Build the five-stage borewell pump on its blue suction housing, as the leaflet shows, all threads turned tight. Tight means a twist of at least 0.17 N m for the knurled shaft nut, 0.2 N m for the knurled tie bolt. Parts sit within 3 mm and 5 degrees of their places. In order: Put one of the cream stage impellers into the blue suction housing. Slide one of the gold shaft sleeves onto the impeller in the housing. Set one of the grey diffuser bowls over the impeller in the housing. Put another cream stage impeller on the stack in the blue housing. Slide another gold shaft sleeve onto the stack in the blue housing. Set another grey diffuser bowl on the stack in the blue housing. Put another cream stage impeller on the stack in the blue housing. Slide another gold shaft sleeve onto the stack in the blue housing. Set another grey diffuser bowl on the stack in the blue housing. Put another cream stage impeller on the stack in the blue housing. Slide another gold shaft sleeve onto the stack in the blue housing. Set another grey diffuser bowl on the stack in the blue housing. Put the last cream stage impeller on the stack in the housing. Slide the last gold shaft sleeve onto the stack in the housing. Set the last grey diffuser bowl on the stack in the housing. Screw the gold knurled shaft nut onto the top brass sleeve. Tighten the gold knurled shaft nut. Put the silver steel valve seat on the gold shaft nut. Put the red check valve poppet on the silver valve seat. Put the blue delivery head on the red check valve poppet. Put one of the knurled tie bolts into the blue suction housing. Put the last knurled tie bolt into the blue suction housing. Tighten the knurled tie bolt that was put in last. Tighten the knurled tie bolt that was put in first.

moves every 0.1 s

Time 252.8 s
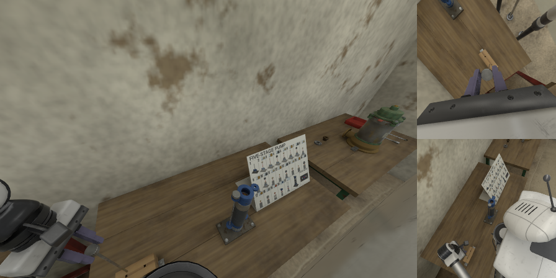C538 R436600276530595501503500400026e427564186

R537468530e487470528
R540469530e487472531
R541469529500499499500e486476534
R541468529e489473536
R541469529e488477540
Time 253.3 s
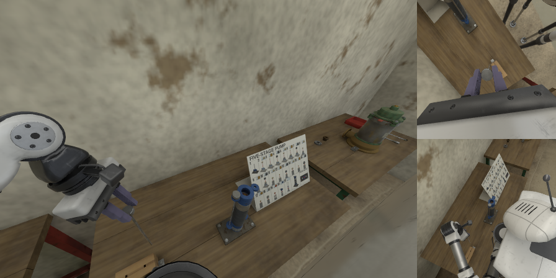C538 R457584291531595501503500400026e421549202

R541470528500499500500e483487547
R542470528e481493554
R543470528e482496561
R544471527e488493562
R544472526e493493564
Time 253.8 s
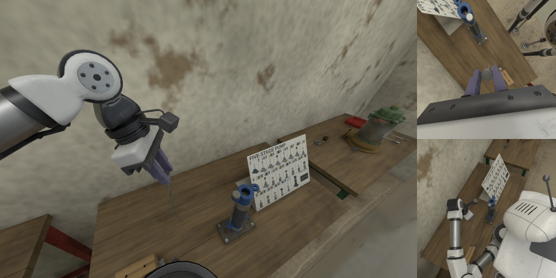C538 R478569305530595501504499400026e413543230

R545472525501499500500e498494568
R546473525e503498574
R547474524e510496573
R548476523e518493568
R550477520e524493567
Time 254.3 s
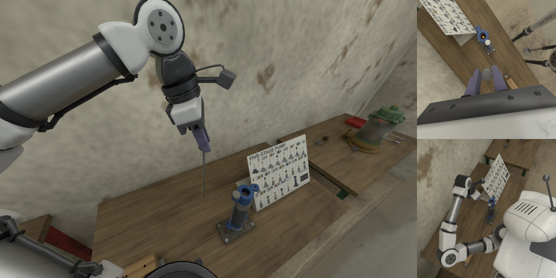C538 R502556317530595501505500400026e416539266

R552480519e530498568
R553482516e535497563
R555486513500501500500e540495556
R556489508e542496550
R555493504e542497543
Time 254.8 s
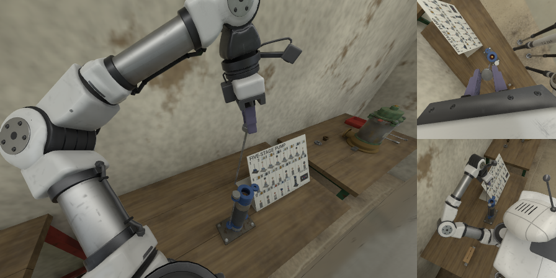C538 R530548324530595501504500400026e435537297

R545497501501501499500e535500533
R532499499e526504525
R516501499e514505515
R505500499e505503506
hold
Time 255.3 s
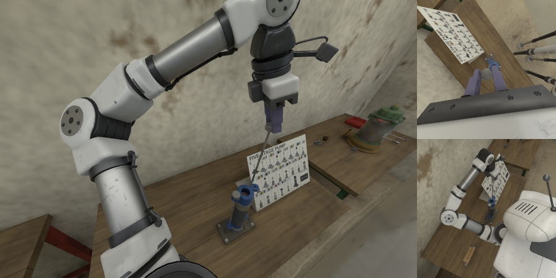C538 R541548324531595501503500400026e446538308

hold
hold
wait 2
R506503499
R511505498500500499500
R509505498
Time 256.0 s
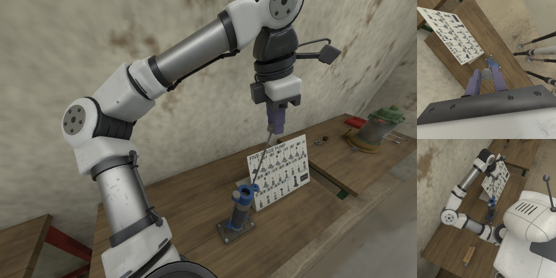C538 R543549323531595501503500400026e447538309

R504502499
R500503500
R500505500
R500507500
R500507500
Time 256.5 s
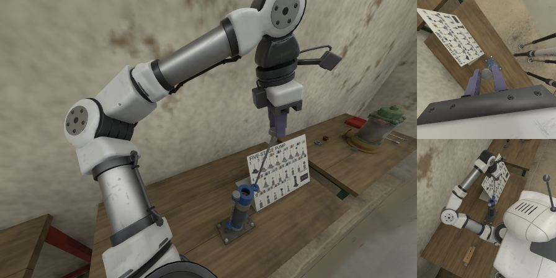C538 R544551323532595501503500400026e447539310

hold
hold
hold
R500512500
R500524500
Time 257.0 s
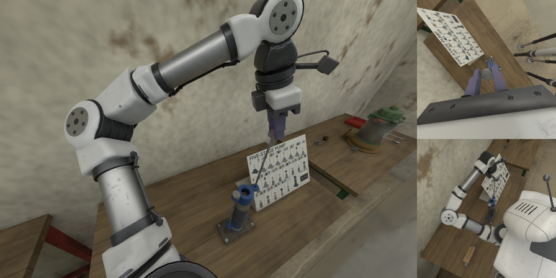C538 R544554323532595501503500400026e446540310

R500533500
R500535500
R499537500
R499537500
R500537500
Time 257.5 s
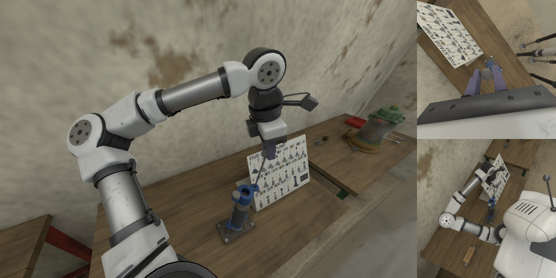C538 R544572323532595501503500400026e441548311

R500536500
R500531500
R499526500
R500523500
R500522500
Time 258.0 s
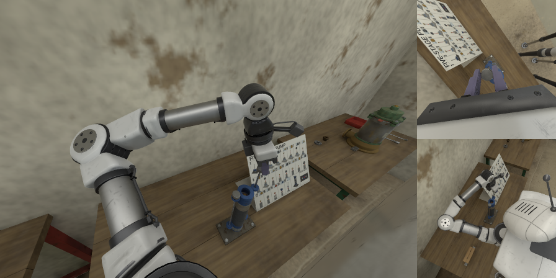C538 R544586323532595501503500400026e438555312

R500519500
R499517500
R499510500
hold
hold
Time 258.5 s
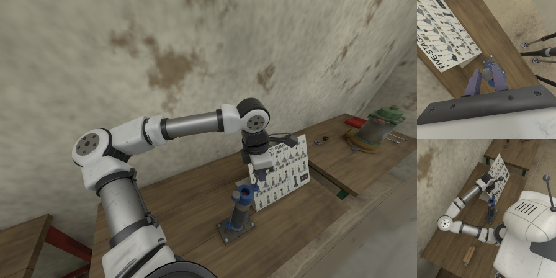C538 R544595323532595501503500400026e437558312

hold
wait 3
R500507500
R500513500
R500517500
R500516500
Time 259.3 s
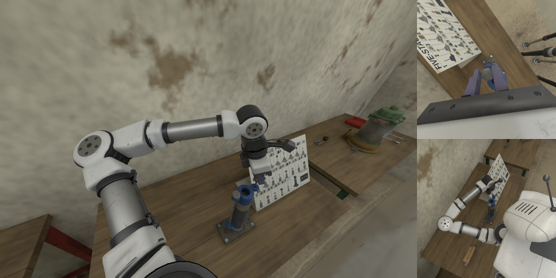C538 R544600324532595501503500400026e437560312

R500515500
R500514499
R500514500
R500513500
R500510500
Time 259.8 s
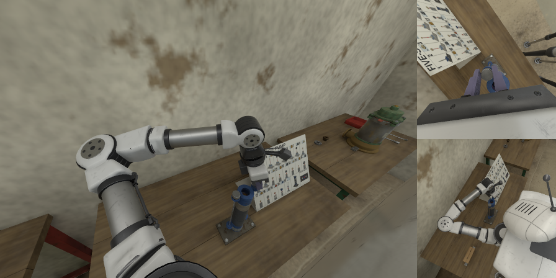C538 R544607324532595501503500400026e436563313

R500508500
hold
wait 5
R500500501500500500514
hold
hold
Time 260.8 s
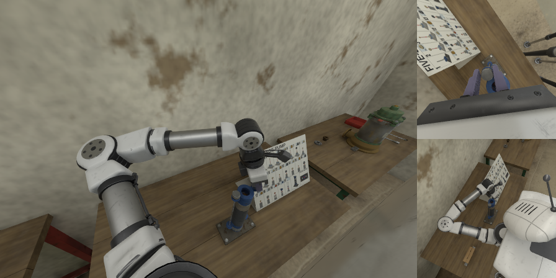C538 R544608323532595501503500400036e436564313

hold
hold
R500500499500499504500
R499501500500498507500
R498501500499497511500
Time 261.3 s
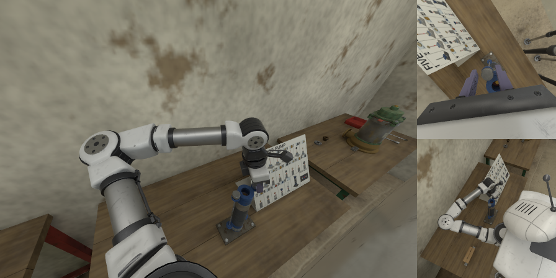C538 R544608324526597502505500400040e438561314

R497501500499496514500
R496501500499496516500
R497500500499496515500e526480509
R497500499499497512500e521491509
R498500499499495508500e514502509
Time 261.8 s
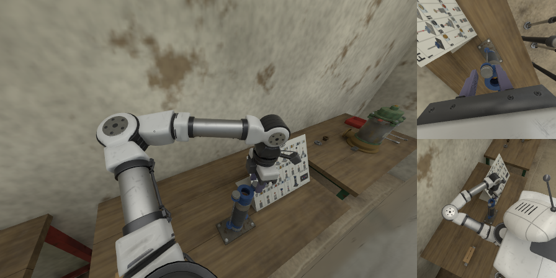C538 R542609323502600500511500401040e450551318

R499501500499478504500e508502505
R500501500500459501500e503499501
R500500500501449500500e501502501
R500500500500447500500
R500500500500446500500e500501500
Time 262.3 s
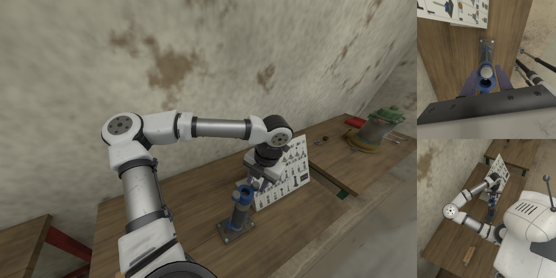C538 R542609323500600500576500435040e452552319

R500500500500446500500e500498499
R500500500500446500500e500502501
R500500500500446500500e500497499
R500500500501446500500e500503501
R500500500501446500500e501503501
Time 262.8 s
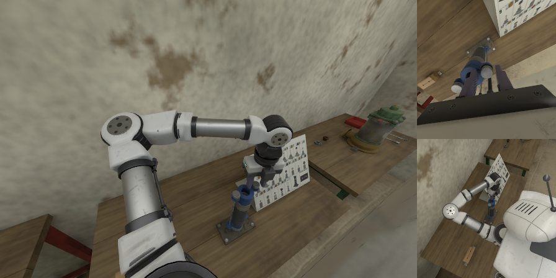C538 R542609323500600500597500524040e452552319

R500500500500447500500e500498499
R500500500500447500500e501500500
R500500500500446500500e501495498
R500500500500449500500
R500500500500467500500
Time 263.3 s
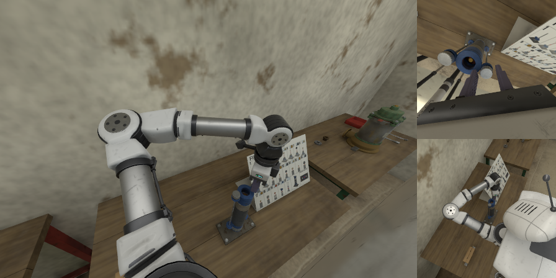C538 R542609323500600500541500591040e452549318

R500500500500487500500
hold
hold
hold
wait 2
R500501500500500500460
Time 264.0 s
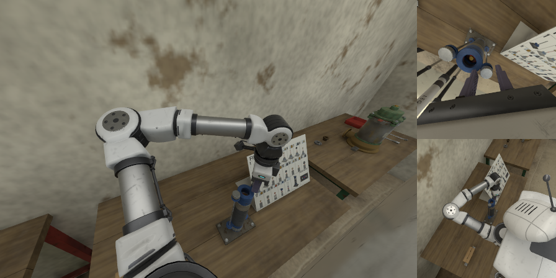C538 R542609323500600500537500593040e452548318

hold
hold
R500501500
hold
R500501500500503500500
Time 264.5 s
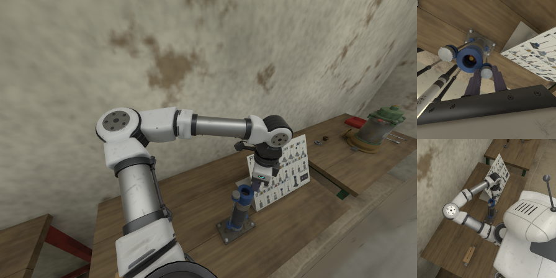C538 R542609323500600500537500593025e452548318

R500501500500522500500e501511505
R501501500500543500500
R501501500500555500500
R501501500500558500500e502525510
R500501499500559500500
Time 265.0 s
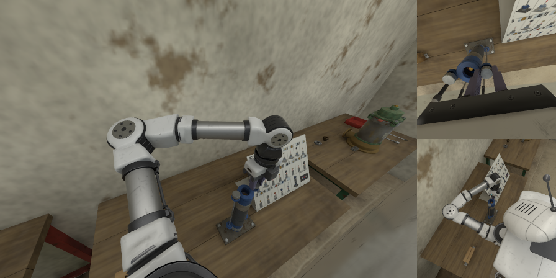C538 R542609323500600500592500539025e452556321

R500501499499559500500
R500501499499558500500e503522507
R500501499499558500500
R500501499499558500500e502505502
R500501499499558500500
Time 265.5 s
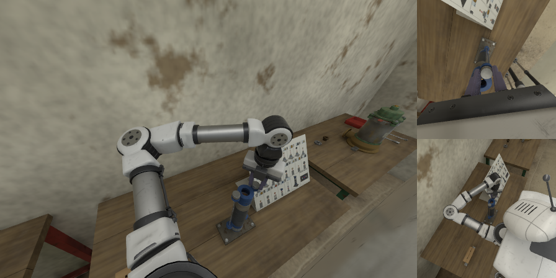C538 R543609323500600500582500443025e453565324

R500501499500558500500e500497499
R500501499499558500500e501500500
R500501499499558500500
R500501500499557500500e500500500
R499501500499557500500
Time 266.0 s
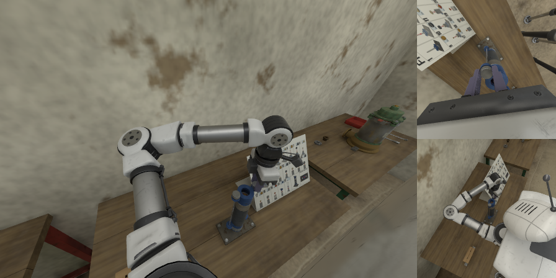C538 R543609323500600500495500400025e453565324

R499501500500557500500e501497499
R499501500500558501500e499496499
R500501500499558501500
R500501500499558501500e500498500
R500501500499557500500
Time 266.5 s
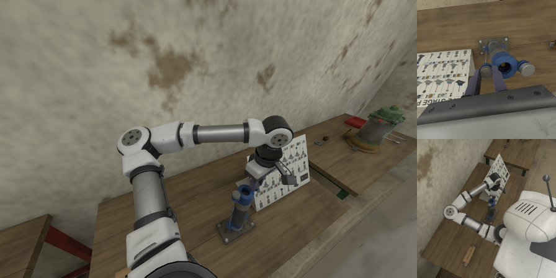C538 R543609323500600500413500451025e453565324

R500501500500557500500e500504501
R500501501500558500500e501500500
R500501501499558500500
R500501501499557500500e501500500
R500501501500557500500e500497499
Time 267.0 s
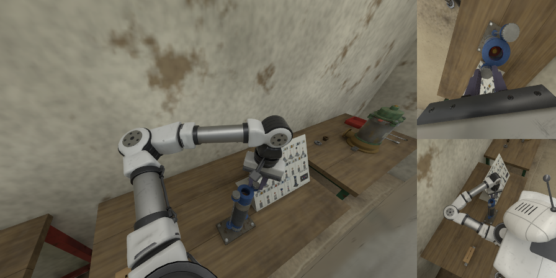C538 R542609323500600500412500548025e453566324

R500501500500558500500
R501501500500558500500
R501501500500554500514
R501501500500535500500
hold
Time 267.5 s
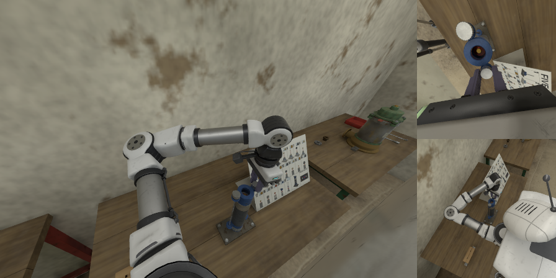C538 R542609323500600500474500597025e454570326

hold
R501501500500500500500
hold
hold
hold
R500500500500478500500
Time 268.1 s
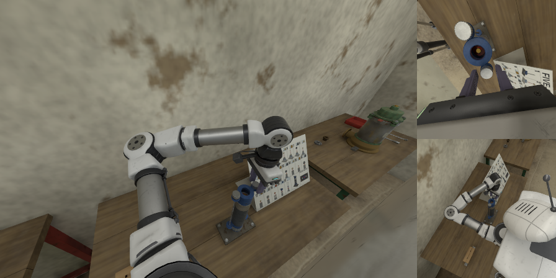C538 R543610323500600500473500596039e454570326

R500500500500455500500
R499500500500443500500
R500500500500443500500
R500500500501443500500
R500500500501443500500
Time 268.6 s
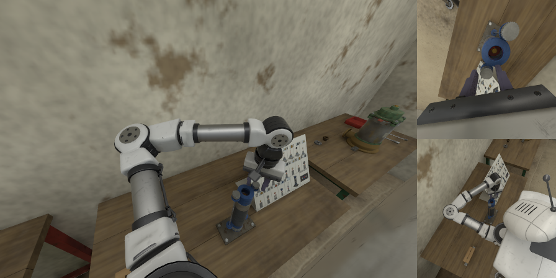C538 R543610323500600500405500532039e453562323

R500499500500443500500
R500499500500443500500
R499500501500443500500
R500500500501443500500e498485494
R500500500501443500500e499493497
